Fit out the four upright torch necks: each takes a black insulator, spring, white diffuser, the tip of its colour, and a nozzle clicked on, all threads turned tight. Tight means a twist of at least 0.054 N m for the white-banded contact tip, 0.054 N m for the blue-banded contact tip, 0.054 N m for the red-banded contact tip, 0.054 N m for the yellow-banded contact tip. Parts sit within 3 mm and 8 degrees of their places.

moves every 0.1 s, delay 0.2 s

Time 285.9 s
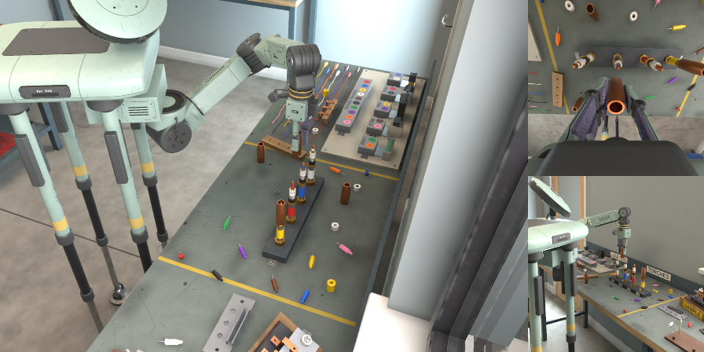C540 R526692515499600500465500406025e495664593

hold
hold
hold
R500507500e499500502
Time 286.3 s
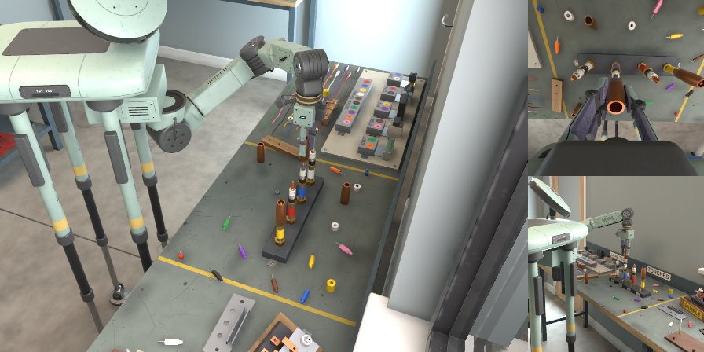C540 R528694514500600500465500406025e496665592

R500515500
R500520500
R500521500
R500517500
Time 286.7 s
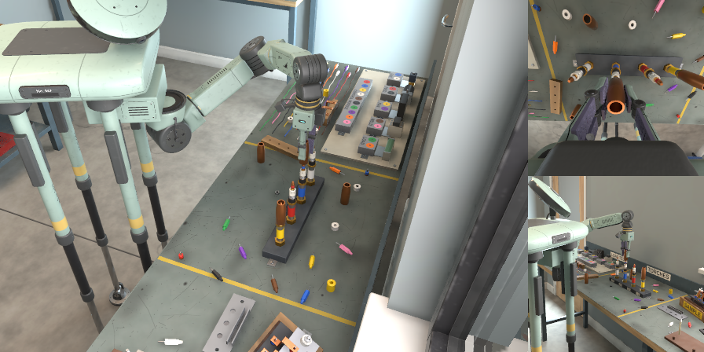C540 R528699514500600500465500406025e496667593

R500511500
R500506500
hold
hold
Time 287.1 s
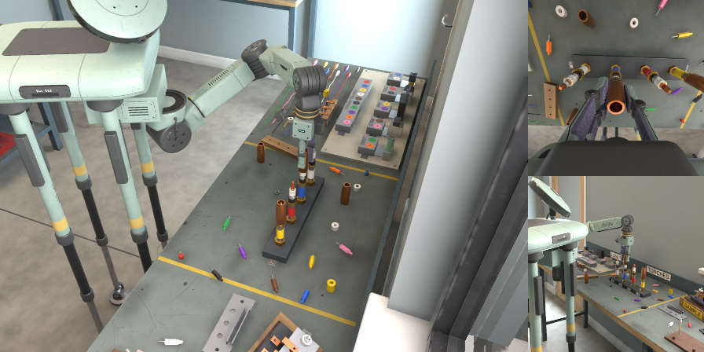C540 R528705514500600500465500406025e497669595

hold
R500505500
R500512500
R500516500
R500517500
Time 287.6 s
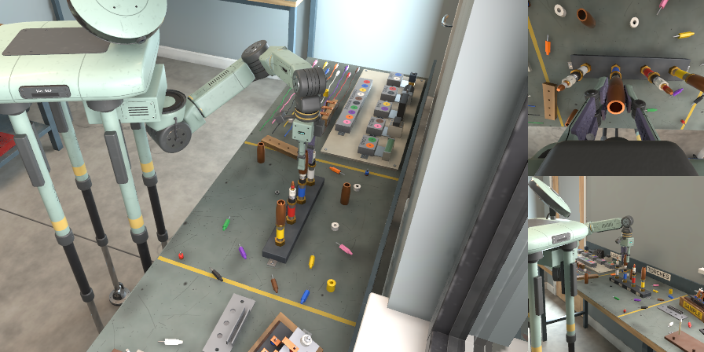C540 R528709514500600500465500406025e497670595

R500518500
R500519500500500500500
R500520500
R500519500
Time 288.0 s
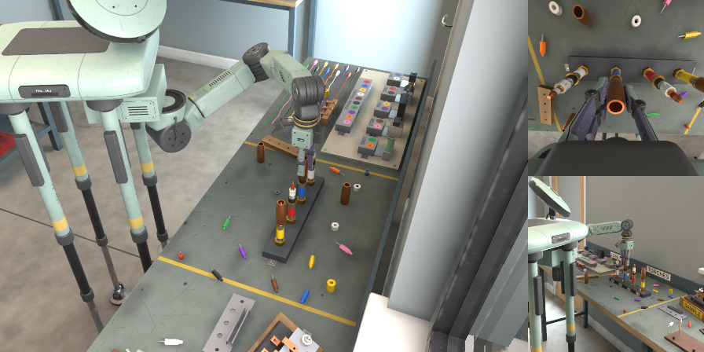C540 R528713514501600500466500406025e498673596

hold
R500510500
hold
hold
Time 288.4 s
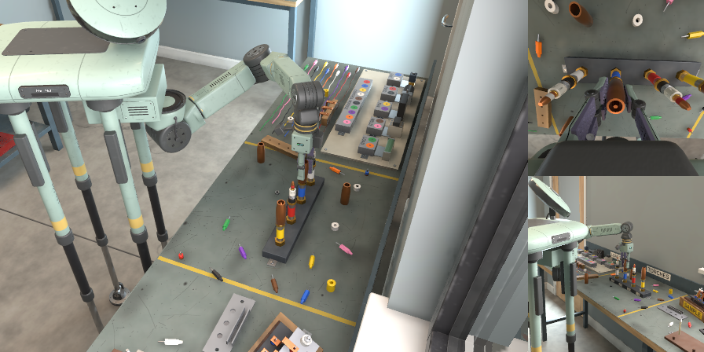C540 R528715514501600500466500406025e498674597

R498503501
R497499501
R497497501
hold
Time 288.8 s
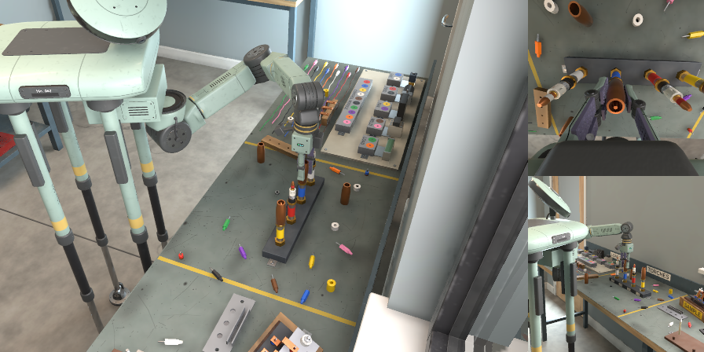C540 R528716514501600500466500406025e498674597

hold
R497498501500500501510
R497498501500500501509
hold
R500500500
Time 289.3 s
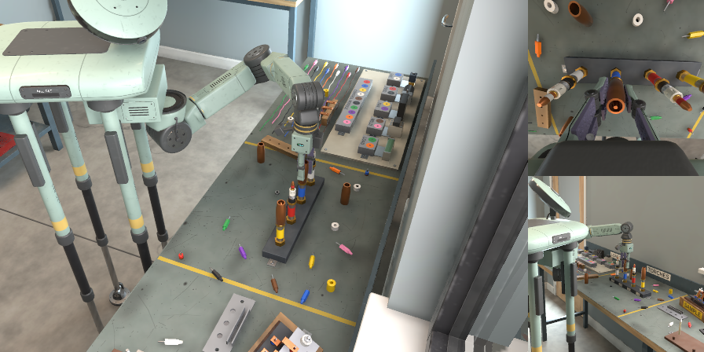C540 R527715514500600500465500406033e498674597

R500493500500500500510
R500480500
R500467500500499500500e494482493
R500457500500498500500
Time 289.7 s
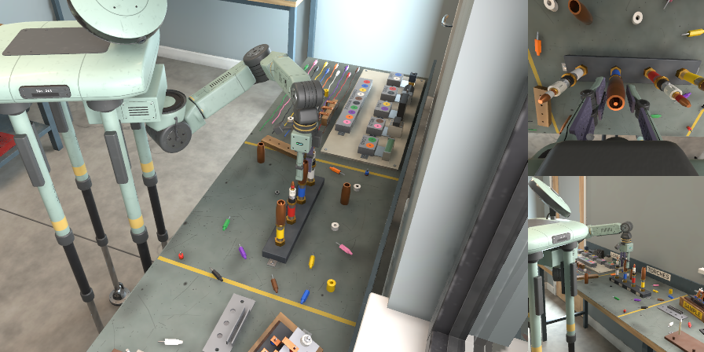C540 R527713514500600500465500406036e498672597

R498452504500497500500
R494456510500496500500
R489473521501495500500
R484499532501495500500
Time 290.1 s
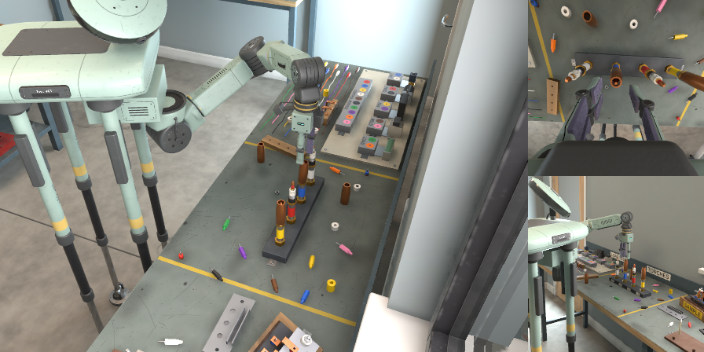C540 R526692516500600499470500405044e494663594

R480518539500495501500
R480525541500496501500e477516543
R479527541500496500500e474517542
R479527540500496500500e473519539
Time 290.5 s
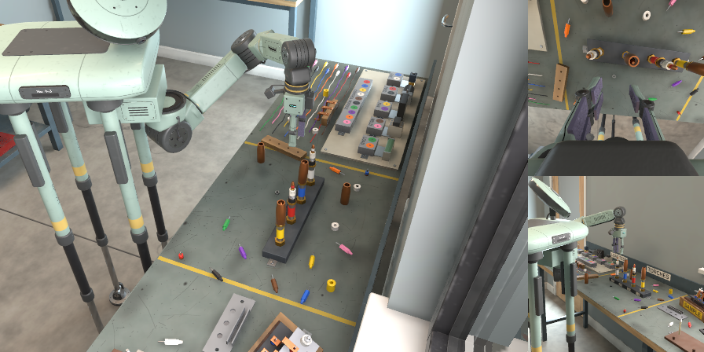C540 R520695529500600500476500403044e485667609

R480527540500495501500
R480527540500495501500
R480525539501496501500e461514532
R479525540501496501500e452508530
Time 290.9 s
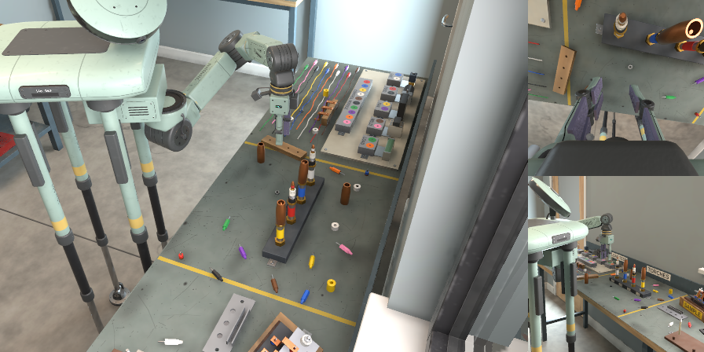C540 R511706546501600499482500402044e472676625

R479526539500495501500e452512527
R480527539500495500500e447509523
R484525532500497500500e454508517
R488522522501498501500e470510512
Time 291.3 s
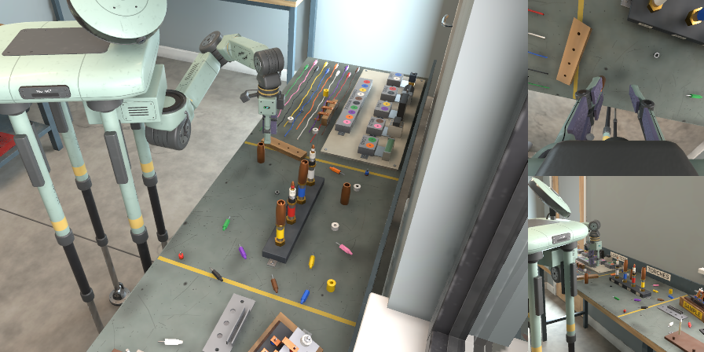C540 R501719565501600499490499401044e451681637

R494516511
R498508504
R500501501
hold
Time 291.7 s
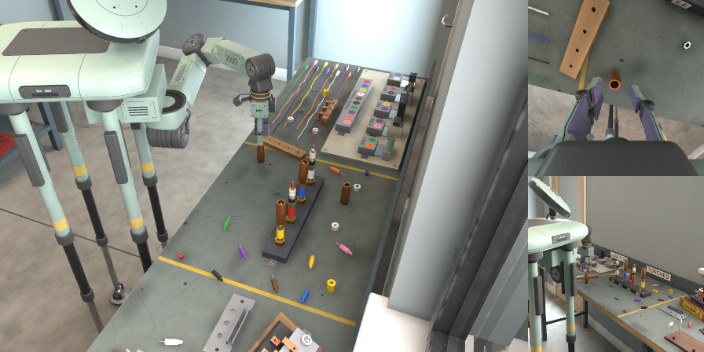C540 R497726571500600500491500400044e443685640

hold
R501509500
R501519500
R500526499
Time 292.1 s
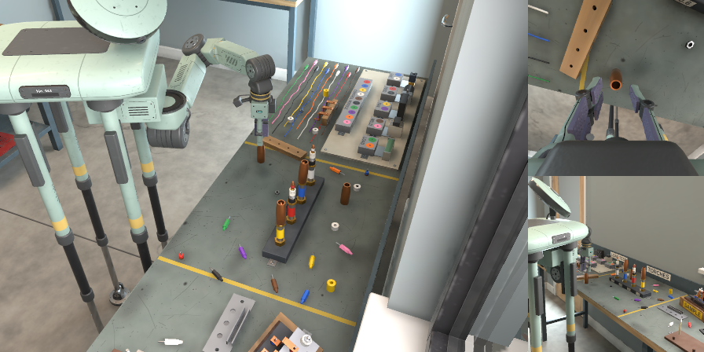C540 R497726571500600500491500400044e443685640

R500527499
R500524500500500499500
R500519500500500499472
R500511500
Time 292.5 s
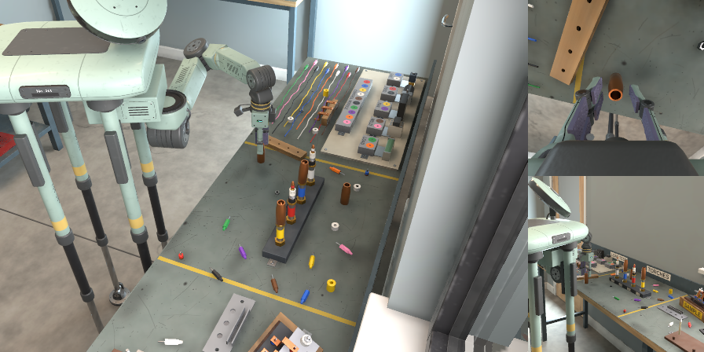C540 R498738571500600500491500400044e443691642

R500504500
hold
hold
R500500500
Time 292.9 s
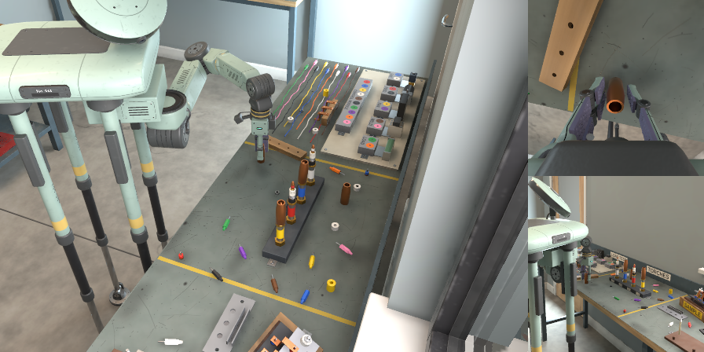C540 R497741571500600500491500400028e443692642

hold
hold
hold
R500486500
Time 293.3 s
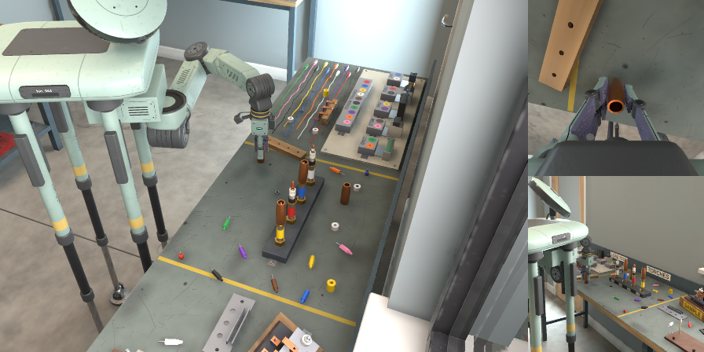C540 R497741571500600500491500400025e443692642

R501471499e500482496
R504459497
R508451493
R514452486
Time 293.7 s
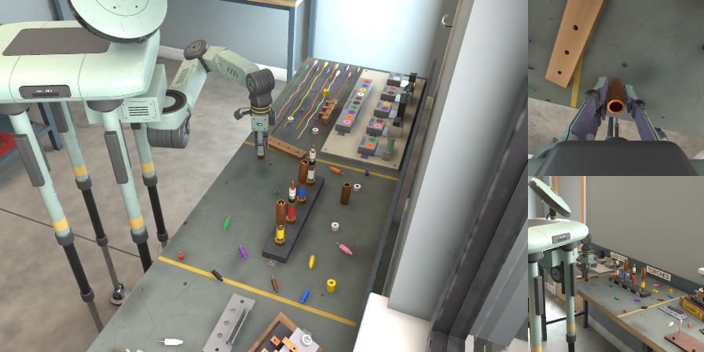C540 R498730570501600500492500400025e444686640

R520456480
R526462475e532469477
R530467472e532470474
R533470470
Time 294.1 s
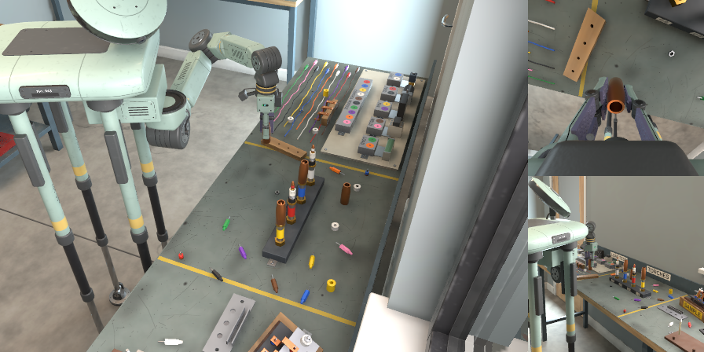C540 R505713564500600500491500400025e455674633

R533473469
R534474468
R534476468e540495467
R535478467e541498465
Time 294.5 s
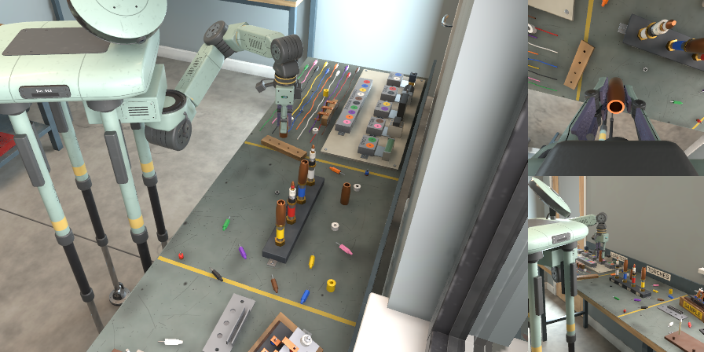C540 R519700551499600500491500400025e470663619

R534484468
R527494475
R517505484
R509507494
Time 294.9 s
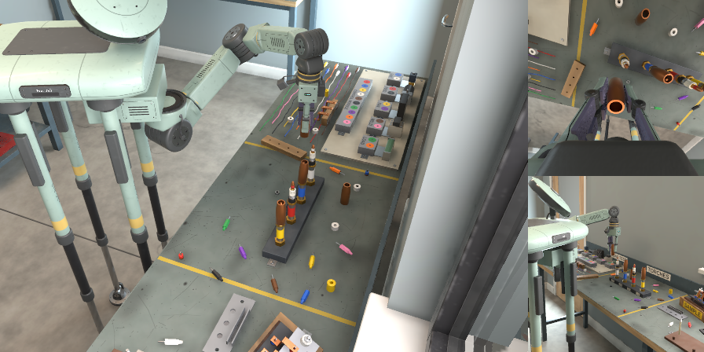C540 R533692537499600500491500400025e485662605

hold
hold
R499500500
hold
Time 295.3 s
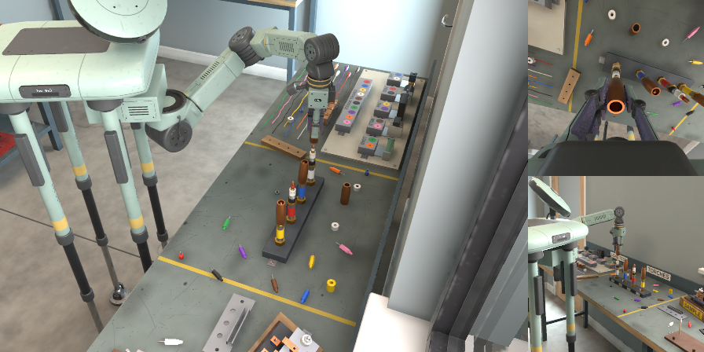C540 R537694535500600500491500400025e487663604

hold
R500507500
R500515500
R500520500
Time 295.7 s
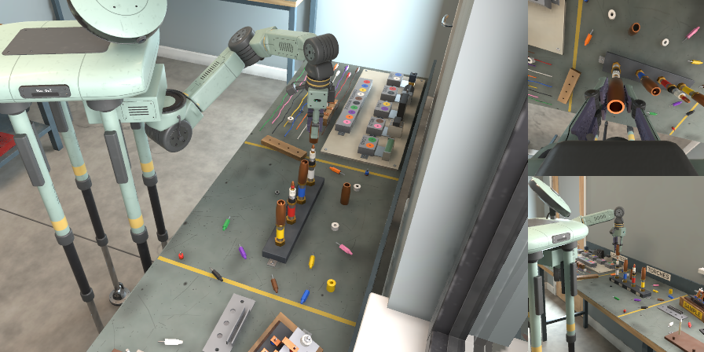C540 R537696534500600500491500400025e487663604

R500521500
R500517500
R500512500
hold
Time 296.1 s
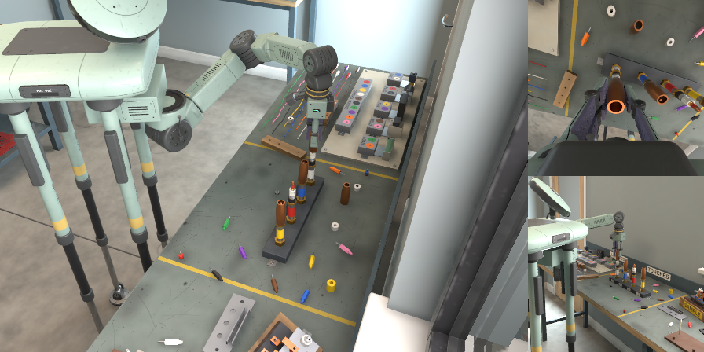C540 R537704535500600500491500400025e488667606

R500501500
hold
hold
R500506500
R500512500
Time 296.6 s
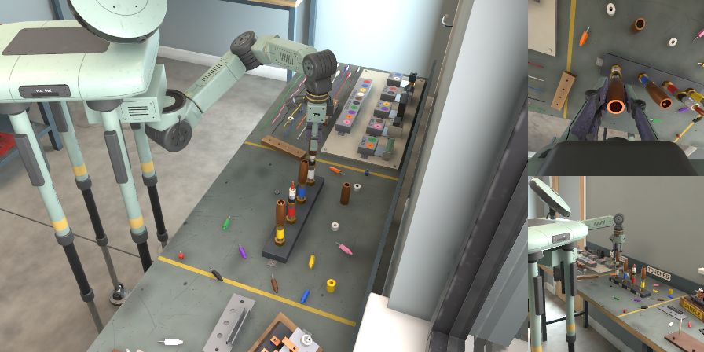C540 R537705535500600500491500400025e488668607

R500516500
R500517500
R500518500
R500519500e500506504
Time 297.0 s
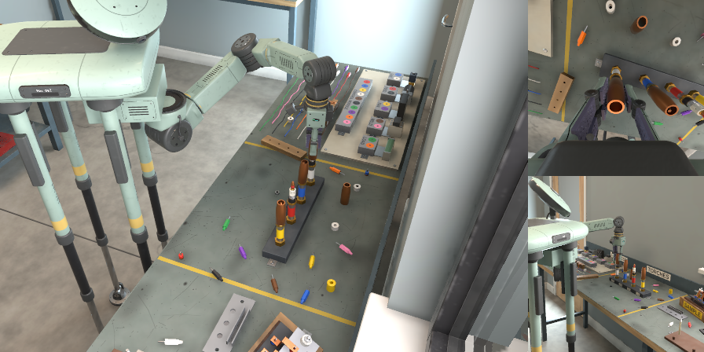C540 R537711535501600500491500400025e488670608

R501521500e500507504
R502518500e500506503
hold
R501508500
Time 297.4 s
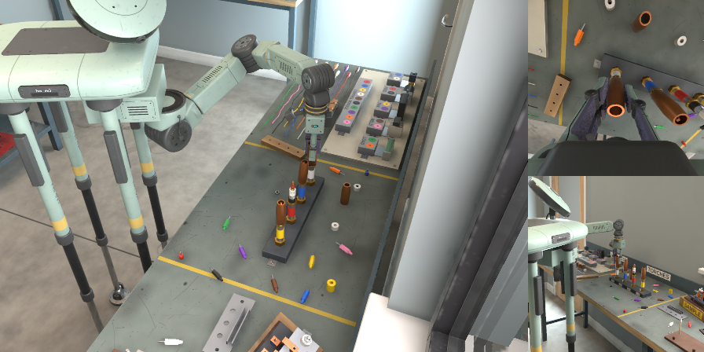C540 R536715535500600500491500400025e488672609

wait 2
R503503500
R504499500
R504498500
hold
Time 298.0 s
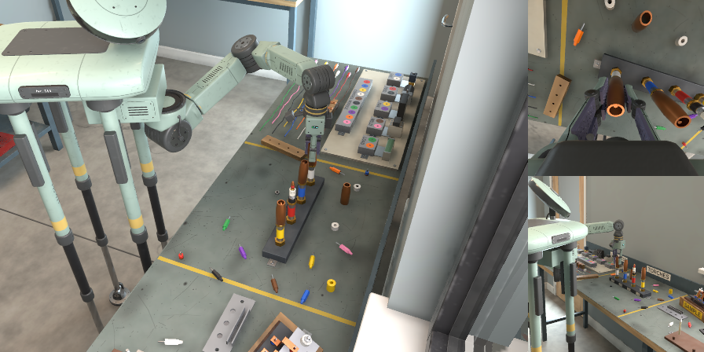C540 R537715535500600501491501400025e489672608

hold
R503498500499500499510
R503498500499500499508
hold
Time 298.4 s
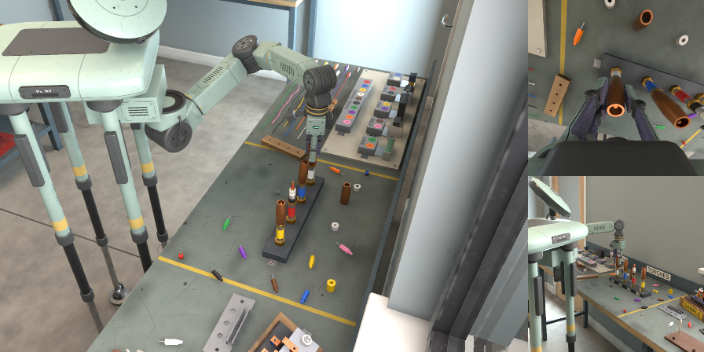C540 R537715535499600501491501400026e489672608

R500500500500500499500
R500493500500500499511
R500480500
R500466500
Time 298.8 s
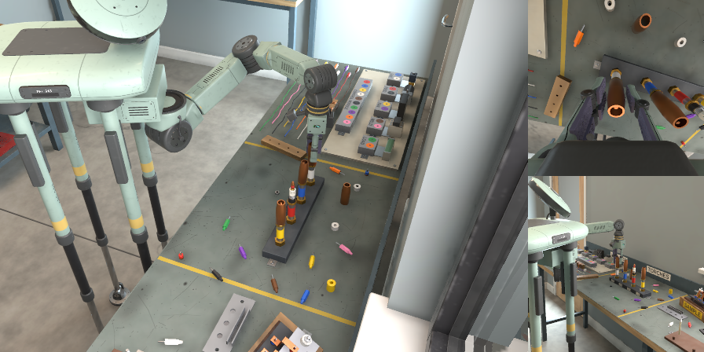C540 R537714535500600500491500400033e489671608

R500456500
R508461494
R522479486
R532501481
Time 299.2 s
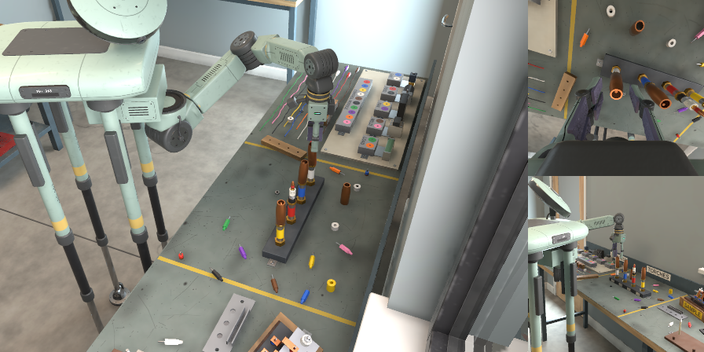C540 R538699535501600500491500400044e488665604

R536519478
R536530478
R535534479
R530539482
